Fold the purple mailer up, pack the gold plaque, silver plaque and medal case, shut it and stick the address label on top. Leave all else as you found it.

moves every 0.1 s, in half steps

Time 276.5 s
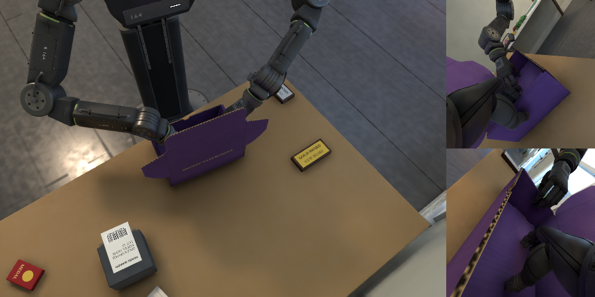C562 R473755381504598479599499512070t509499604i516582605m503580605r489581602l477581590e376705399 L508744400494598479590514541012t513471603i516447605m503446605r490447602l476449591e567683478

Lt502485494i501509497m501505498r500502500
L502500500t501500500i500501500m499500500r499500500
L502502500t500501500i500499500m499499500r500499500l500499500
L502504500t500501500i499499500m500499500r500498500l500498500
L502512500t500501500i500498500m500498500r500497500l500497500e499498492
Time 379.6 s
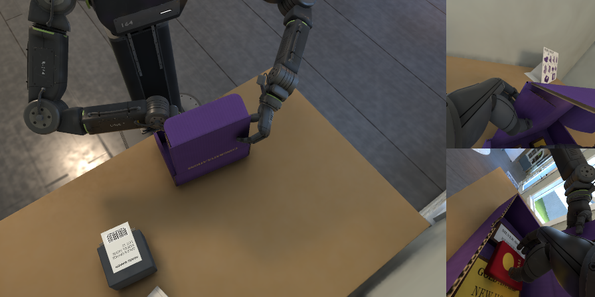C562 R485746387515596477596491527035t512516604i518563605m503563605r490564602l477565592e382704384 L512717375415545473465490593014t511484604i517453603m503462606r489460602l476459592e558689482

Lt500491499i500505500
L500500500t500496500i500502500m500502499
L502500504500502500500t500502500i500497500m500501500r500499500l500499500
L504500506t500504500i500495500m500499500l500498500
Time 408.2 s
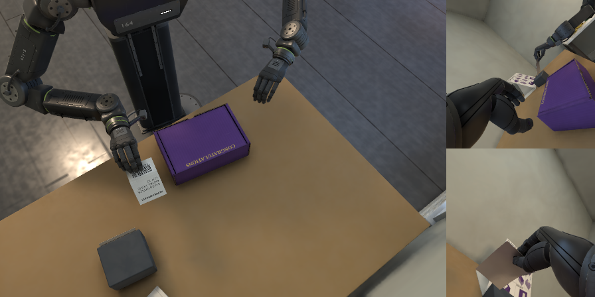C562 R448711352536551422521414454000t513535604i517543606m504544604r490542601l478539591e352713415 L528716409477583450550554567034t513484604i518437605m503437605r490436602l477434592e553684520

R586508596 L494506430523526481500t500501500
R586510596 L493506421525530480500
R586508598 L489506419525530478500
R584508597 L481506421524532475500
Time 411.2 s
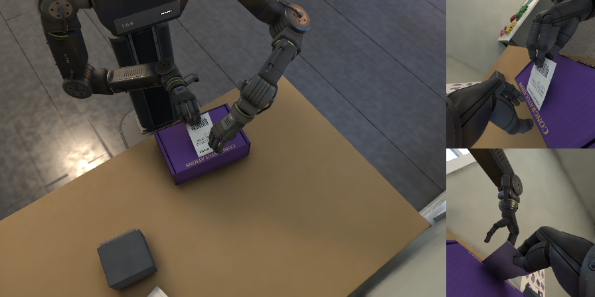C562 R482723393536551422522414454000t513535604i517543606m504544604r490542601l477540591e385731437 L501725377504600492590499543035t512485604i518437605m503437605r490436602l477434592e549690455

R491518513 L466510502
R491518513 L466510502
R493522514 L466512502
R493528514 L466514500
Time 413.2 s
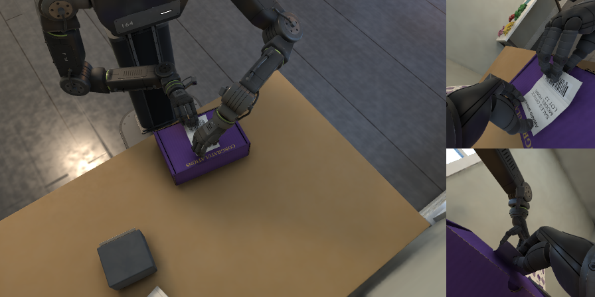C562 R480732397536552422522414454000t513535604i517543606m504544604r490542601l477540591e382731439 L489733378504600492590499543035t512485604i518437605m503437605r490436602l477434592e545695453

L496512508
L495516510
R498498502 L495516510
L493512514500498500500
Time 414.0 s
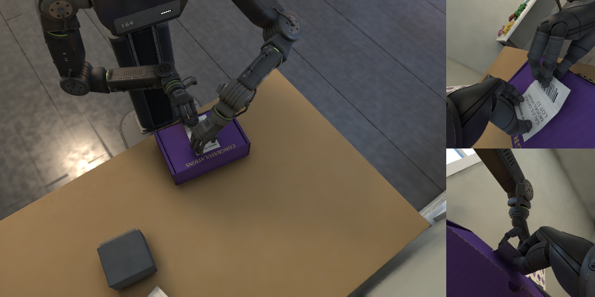C562 R480732397536552422522414454000t513535604i517543606m504544604r490542601l477540591e382731439 L487735382504600492590500544035t510485604i517438605m503437605r490436602l477434592e545696456

L486508527
Lt505499501i501499501
L493508514i502498501
hold
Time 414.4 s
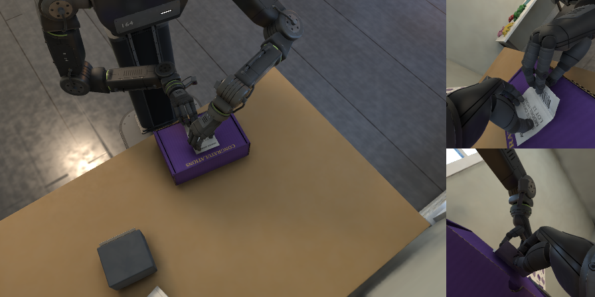C562 R480732397536552422522414453000t513535604i517543606m504544605r490542601l477540591e382731439 L486735385504600492590500544035t512485605i517438605m503437605r490436602l477434592e546696458

L498510506
Li502498501
Li502498501
Rt500505498i500496498m500498499
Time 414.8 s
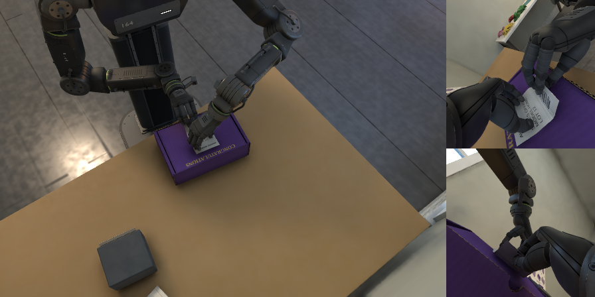C562 R480733397536552422522414453000t513535604i517543606m504543605r490542601l477540591e382731439 L486735385504600492590500544035t513485605i517438605m503437605r490436602l477434592e546697458

Rt500501500i500500501m500500501 Lt503499499
Rt500499500i500501500m500501500r500501500l500501500 Li502497501
Rt500499500i500502500m500502500r500502500l499502500
Rt500499499i500503500m500503499r500503500l500503500 Lt499500500i502497501
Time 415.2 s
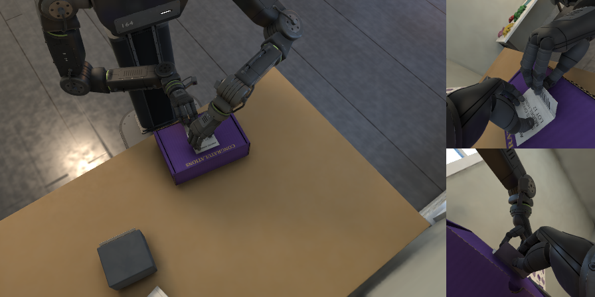C562 R480732397536552422522414454000t513532605i517544605m504545605r490543601l476542592e382731439 L486735385503600492590501544034t515484604i518438605m503437605r490436602l477434592e546697458

Rt500498500i500503500m500503500r500504500 Li502497501
Rt500491500i500510500m500508500r500508500l501512500 Lt498501500
Rt500490500r500508501l501514500
Rt500490500i501506500m500506501r500507501l500509500
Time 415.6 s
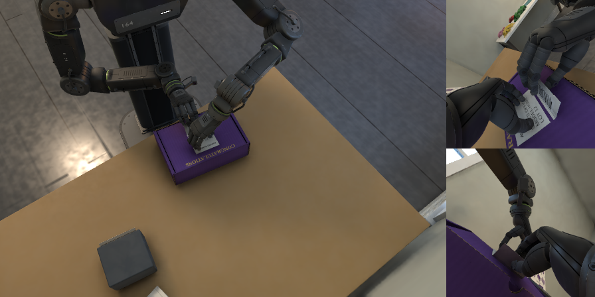C562 R480732397536552422522414454011t513527604i517551605m504550605r490549601l476550592e382731439 L485735385503600492590501544034t514484604i518437606m503437605r490436602l477434592e546697458

Rt500493500l500504500 Li501496500
Rl500501500
hold
Rt500500499
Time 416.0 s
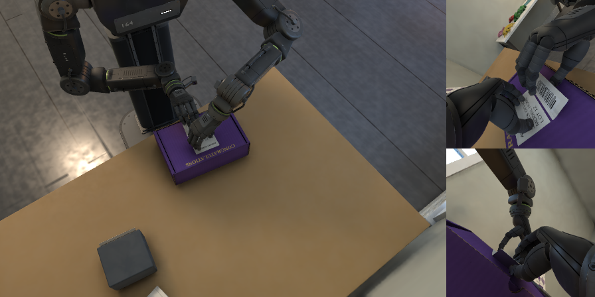C562 R480732397536552422522414454023t513519604i518554605m504554606r490555602l477557592e382731439 L486736385503600492590501544035t513485604i518437605m503437605r490436602l477434592e546697458

Rt500501500
Rt500502500 Lt499500501i501497501
Rt500503501
R498500502t500503500
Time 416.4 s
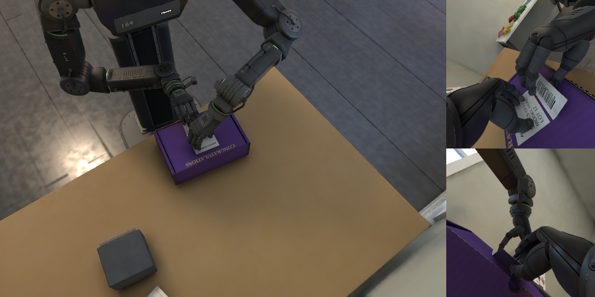C562 R480732397536552422522414454022t513520604i518554605m504554606r490555602l477557592e382731439 L486736385503600492590500544035t513484604i518437605m503437605r490436602l477434592e546697458

R496500508
R493498512t500502500
R491496517
R489496521t500503500
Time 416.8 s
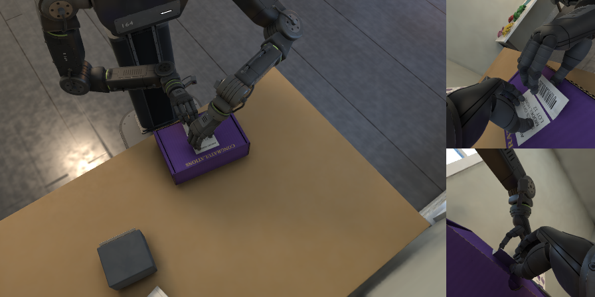C562 R479733398536552422522414453021t513521605i518554605m504554606r490555602l477557592e381731440 L485735385504600492590500544035t513484605i518437605m503437605r490436602l477434592e546697458

R489496523 Li500497501
R489496523t500504499
R489496523e488500527 Lt499500499
R488496525e488498533 Li499498500
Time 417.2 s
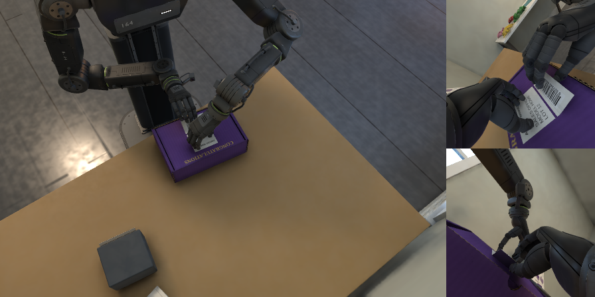C562 R477732402536551422522414454019t513523605i518554605m504554606r490555602l477557592e380730442 L485735385503600492590501543036t513485605i519435606m503437605r490436602l477434592e546697458

R486494529e486498533 Li498499500
R486494529t499500500
R484496531t500499500
R484496531 Li499500500
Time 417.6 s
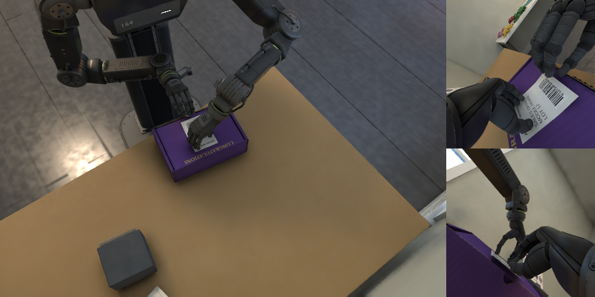C562 R475731407536552422522414454017t512525604i518554605m504554606r490555602l477557592e378730447 L485735386503600492590501543036t512485604i518435606m503437605r490436602l477434592e546697458

R489496523
Li499501500
Lt501500500
hold
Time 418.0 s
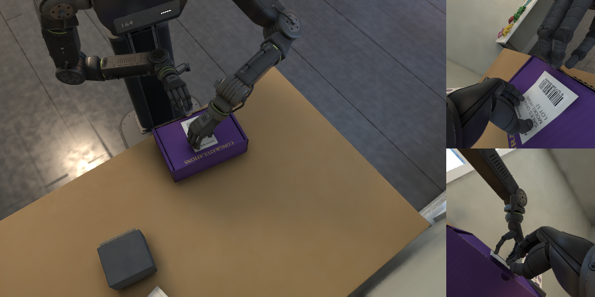C562 R474731410536551422522414454018t512524604i518554605m504554606r490555602l477557592e376729449 L485735386503600492590501543036t512485604i518435605m503437605r490436602l477434592e546697458

Li499502500
Lt501500500
Lt501500501
hold
R500502498 Li499502500
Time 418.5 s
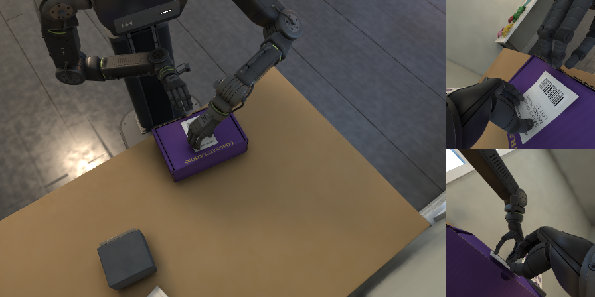C562 R474731410536551422522414454018t513524604i518554605m504554606r490555602l477557592e376729449 L485735385504600492590500543035t513484605i517436605m503437605r490436602l477434592e546697458

Li499503500
hold
hold
R458482491502494500500t500497500i500503500m500503500r500503500l500503500 L497508510
R417464479502488500500t500492500i500509500m500509500r500509500l500508500 L493508520i500503500
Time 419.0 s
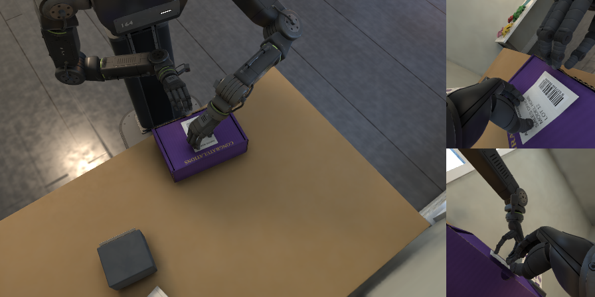C562 R472730409537552423523414454019t513523604i518555605m504555606r490555602l477557592e375729448 L485735386504600492590500543035t512484605i517436605m503437605r490436602l477434592e546697458

R386456463504480502500t500488500i500513500m500513500r500510500l501510500 L488508529t501501500i500504500
R381456451504476502500t500490500r500510500e353426419 L484508535
R386460437506472504500i500505500l500505500 L484508537
R391464423506470504500l499503500 L484508537i501500501
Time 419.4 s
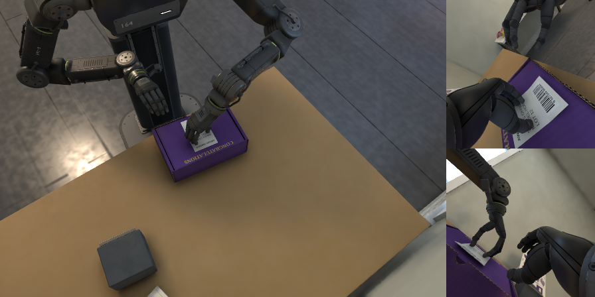C562 R453724402546555430530416454043t512512604i518567605m504568606r490567602l478568592e350718436 L483736390504600492590500544034t512485605i516440605m503437605r490436602l477434592e547697461

R395466415506468506500 L484508535
R395468415506468506500 L484508535t502500500i502498501
R395468415506468506500 L484508537i502497500
R401470420508470506500 L486506535i502496500
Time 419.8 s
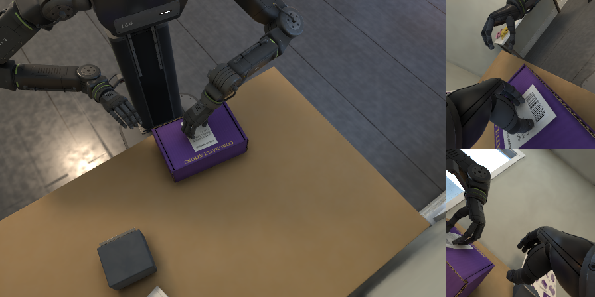C562 R435718387557559443542419458044t512511604i518568606m504568606r490568602l477569592e329687416 L480736395504600492590500544034t513485605i517440605m503437605r490436602l477434592e548698464

R431476444506478504500 L490506527t500499500i502496500
R466486470 Li502496501
Li502496501
hold
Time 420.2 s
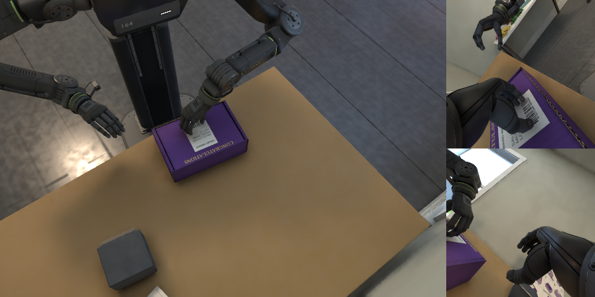C562 R427716380561562451548421461044t512511604i518568606m504568606r490568602l477569592e326666408 L479736398504600492590500544034t513484605i518438605m503437605r490436602l477434592e548699465

hold
Li501497500
hold
Li500496500
R500500504 Lt500501500
Li500497501
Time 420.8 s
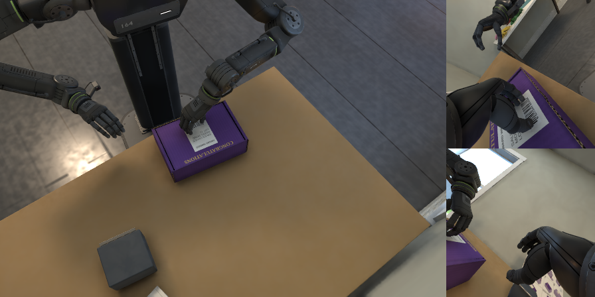C562 R427716380561562450547421461044t512511604i518568606m504568606r490568602l477569592e326666408 L479736399504600492590500544034t513484605i518437605m503437605r490436602l477434592e548699465

R500500504 Lt500501500
hold
R500500502
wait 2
L512474505500500500500i500496500
L530446508498498502500
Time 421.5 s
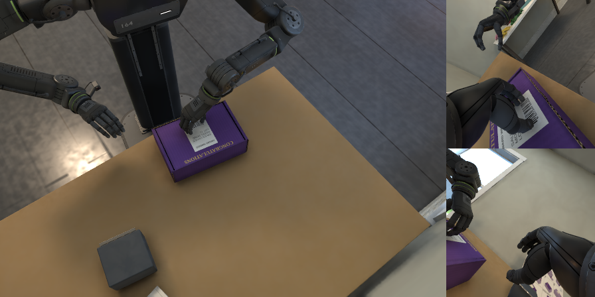C562 R427716380561562450547421460044t512511604i518568606m504568606r490568602l477569592e326666408 L479735399504600492590500543036t513485605i518435606m503437605r490436602l477434592e548698465

L561436518496494504500i499500500
L590448532494492508500i500502500e553444575
L608462541491490509500i500503500e556438602
L616468543491490509500
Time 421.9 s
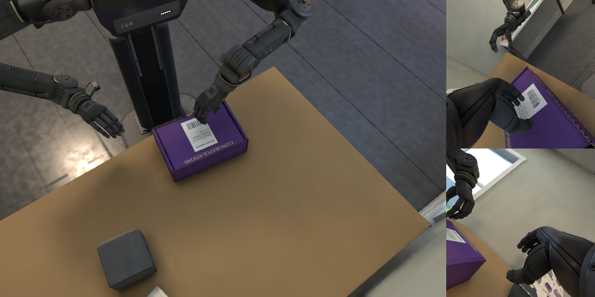C562 R427716380561562450547421461044t512511604i518568606m504568606r490568602l477569592e326666408 L492726403501599489588505547036t512485605i518436606m503437605r490436602l477434592e556690476

L618468541491488509500
L618468541491488509500
L616470541491488509500
L616470541489488509500
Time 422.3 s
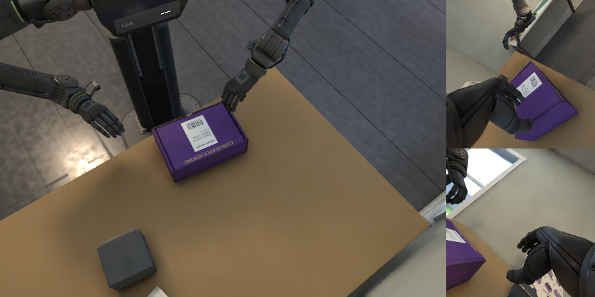C562 R427716380561562450548421461044t512511604i518568606m504568606r490568602l477569592e326666408 L512720410495598483584513552035t512485605i518437606m503437605r490436602l477434592e562678496

L616470539489488509500
L612472537491490509500
L578480527494492506500
hold
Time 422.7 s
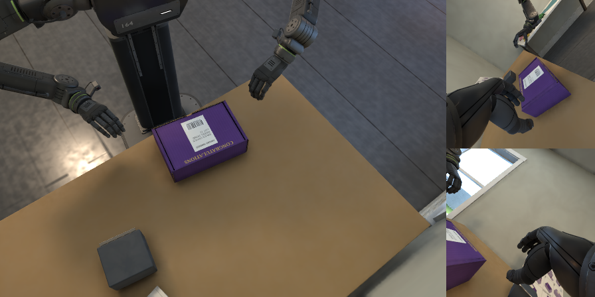C562 R427716380561562450548421461044t512511604i518568606m504568606r490568602l477569592e326666408 L530716416491597477580520557035t512485605i518437606m503437605r490436602l477434592e562665509

L512496505
hold
hold
hold
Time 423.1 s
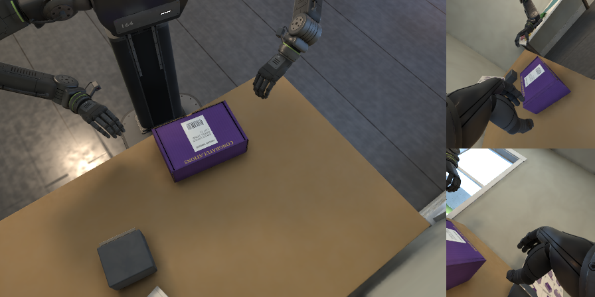C562 R427716380561562450548421461044t512511604i518568606m504568606r490568602l477569592e326666408 L532715416492597477579521557035t512485605i518437606m503437605r490436602l477434592e562664510

hold
hold
hold
hold
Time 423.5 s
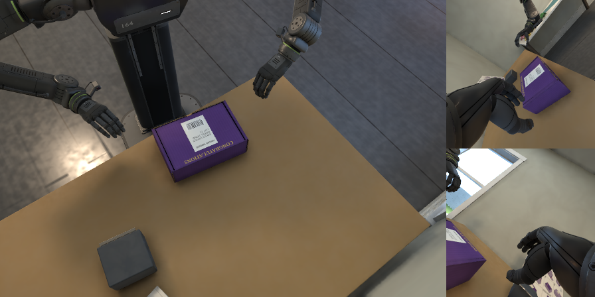C562 R427716380561562450548421461044t512511604i518568606m504568606r490568602l477569592e326666408 L532715416492597477579521557035t512485605i518437606m503437605r490436602l477434592e562664510

hold
